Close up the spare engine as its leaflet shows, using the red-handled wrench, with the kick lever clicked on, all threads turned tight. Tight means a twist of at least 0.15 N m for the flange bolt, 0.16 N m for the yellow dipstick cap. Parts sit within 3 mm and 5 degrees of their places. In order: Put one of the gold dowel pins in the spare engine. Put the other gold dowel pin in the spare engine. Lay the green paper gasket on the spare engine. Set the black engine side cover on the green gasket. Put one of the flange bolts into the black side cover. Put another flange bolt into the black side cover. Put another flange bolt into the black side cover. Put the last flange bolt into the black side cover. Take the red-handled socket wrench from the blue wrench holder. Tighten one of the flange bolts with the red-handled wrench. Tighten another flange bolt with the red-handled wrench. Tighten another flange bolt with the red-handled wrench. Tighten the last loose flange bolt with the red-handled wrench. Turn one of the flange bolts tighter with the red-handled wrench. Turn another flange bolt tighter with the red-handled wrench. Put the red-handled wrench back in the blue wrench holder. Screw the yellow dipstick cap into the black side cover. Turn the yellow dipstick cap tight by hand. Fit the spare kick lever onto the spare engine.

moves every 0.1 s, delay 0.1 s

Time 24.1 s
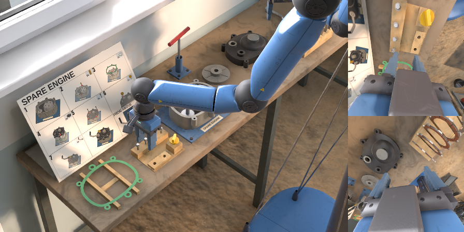C545 R596814699500600500600500506094e635773632 L469838551500600501573500432042e547770537

L480510444
L480513446500499501500
L481516451
L486517464
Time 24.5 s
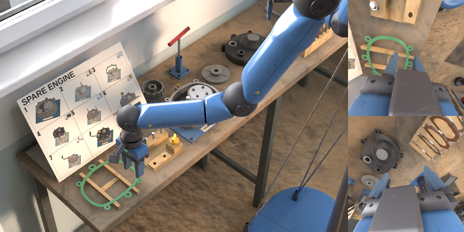C545 R596814699500600500600500506094e635773632 L460843526500600501574500433042e538766529

L491516479
L496510491
hold
hold
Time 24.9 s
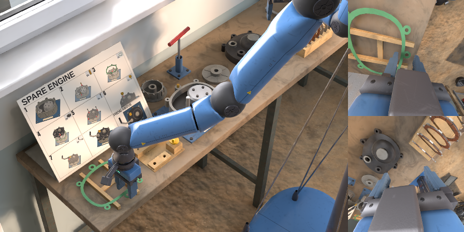C545 R596814699500600500600500506094e635773632 L456850515500600501574501433042e530762525

hold
L501508501499500500493
L500515501
L499510501
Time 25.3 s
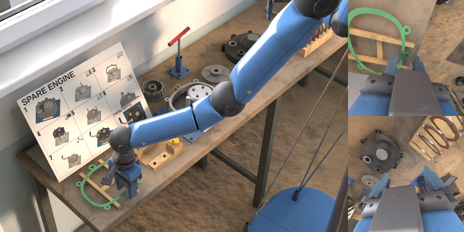C545 R596814699500600500600500506094e635773632 L456851515500600500574500433042e529761525

hold
L501500500
hold
hold
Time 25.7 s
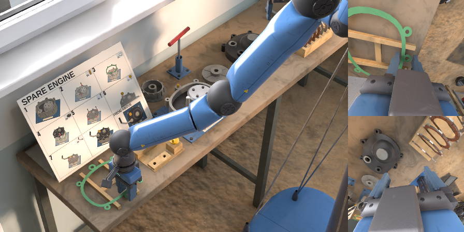C545 R596814699500600500600500506094e635773632 L456854515500600500574500433035e528760525

hold
hold
L500498500500500500540
L500497500500500500540
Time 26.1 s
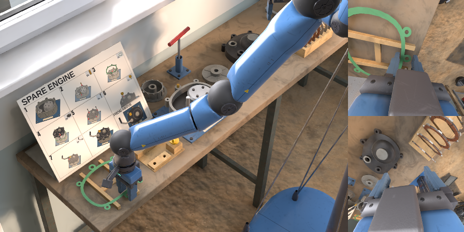C545 R596814699500600500600500506094e635773632 L456854515500600500574500433035e528761525

L500497500500500500540
L500497500
L500499500500500500486
L500502500
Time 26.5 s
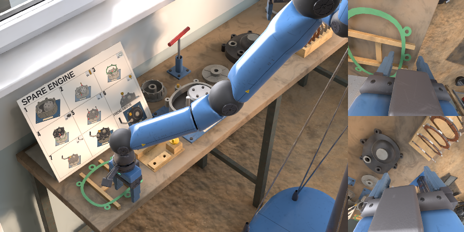C545 R596814699500600500600500506094e635773632 L456853515500600500574500433071e529761525

L500503500
L500503500
hold
hold
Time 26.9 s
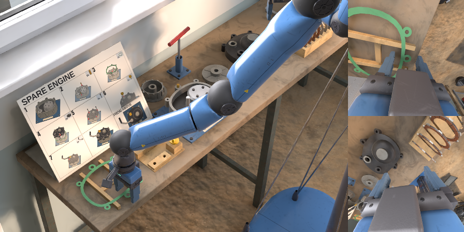C545 R596814699500600500600500506094e635773632 L456854515500600500574500433052e528760525

hold
hold
L500498500500500500540
L500497500500500500540
L500497500500500500540
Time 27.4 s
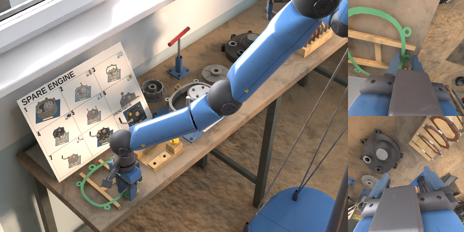C545 R596814699500600500600500506094e635773632 L456854515500600500574500433035e528761525

L501497500
L501499500500500500484
L500502500
L499503500
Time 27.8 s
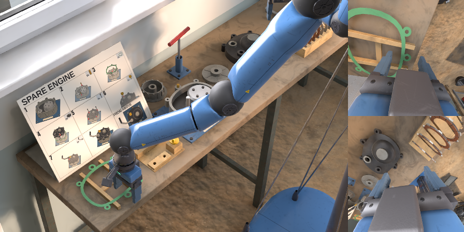C545 R596814699500600500600500506094e635773632 L456853515500600500574500433075e529761525

L500503500
hold
hold
hold
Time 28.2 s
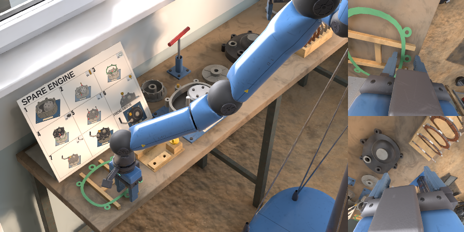C545 R596814699500600500600500506094e635773632 L456854515500600500574500433039e528760525

hold
L500498500500500500540
L500497500500500500540
L500497500500500500540
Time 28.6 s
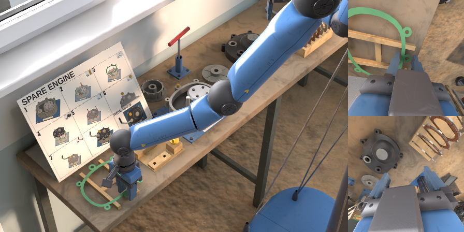C545 R596814699500600500600500506094e635773632 L456853515500600500574500433035e528761525

L500497500
L500499500500500500489
L500502499
L500503499
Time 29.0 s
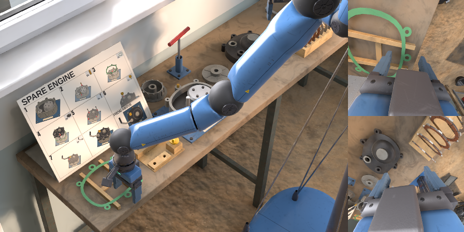C545 R596814699500600500600500506094e635773632 L456853515500600500574500433075e529761525

L500503500
hold
hold
hold
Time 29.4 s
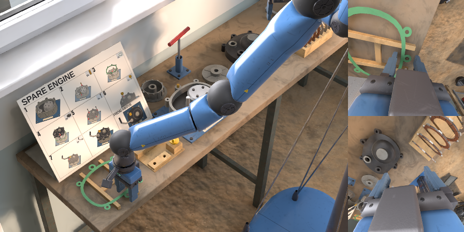C545 R596814699500600500600500506094e635773632 L456854515500600500574500433039e528760525

hold
L501498500500500500540
L500497500500500500540
L500496500500500500540
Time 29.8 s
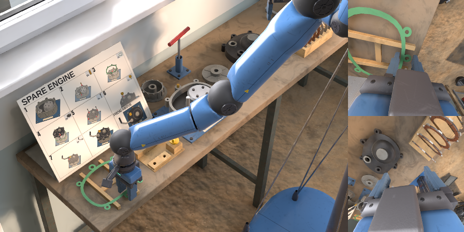C545 R596814699500600500600500506094e635773632 L456854515500600500574500433035e528761525

L500497500500500500494
L501500500
L500502500
L500503500
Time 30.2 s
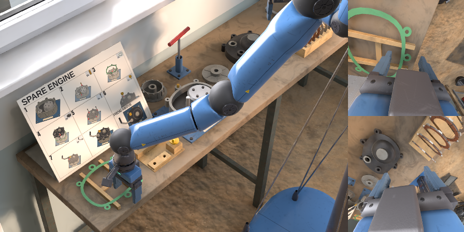C545 R596814699500600500600500506094e635773632 L456853515500600500574500433075e529761525

L500502500
hold
L500500500
hold
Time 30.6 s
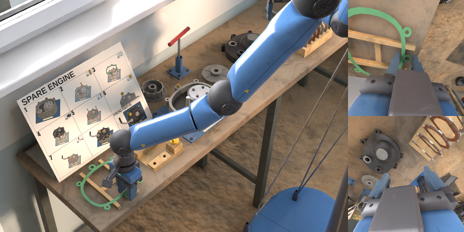C545 R596814699500600500600500506094e635773632 L456854515500600500574500433035e528761525

hold
L500499499500500500540
L500497499500500500540
L500496500500500500540
L501497500
L500499500500500500490
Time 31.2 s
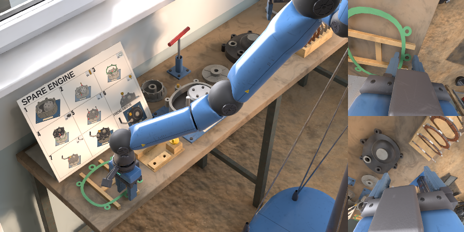C545 R596814699500600500600500506094e635773632 L456853515500600500574500433045e528761525

L500502500
L500503500
L500503500
hold
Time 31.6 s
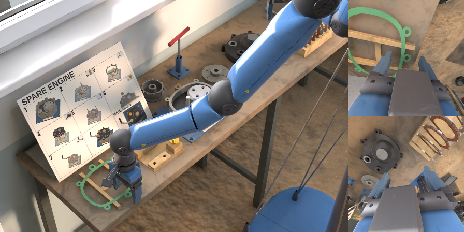C545 R596814699500600500600500506094e635773632 L456854515500600500574500433075e528761525

hold
hold
hold
L500499500500500500540
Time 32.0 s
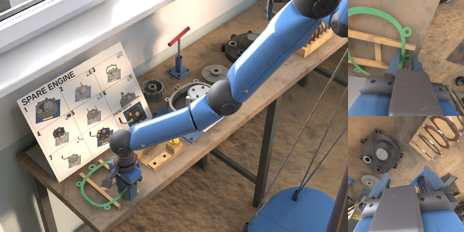C545 R596814699500600500600500506094e635773632 L456854515500600500574500433035e528760525

L500497500500500500540
L500496500500500500540
L501497500
L501500500500500500496
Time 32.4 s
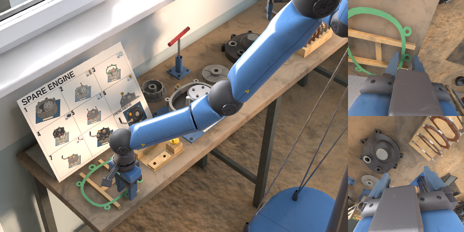C545 R596814699500600500600500506094e635773632 L456853515500600500574500433046e528761525

L500502500
L499502500
L500503500
hold
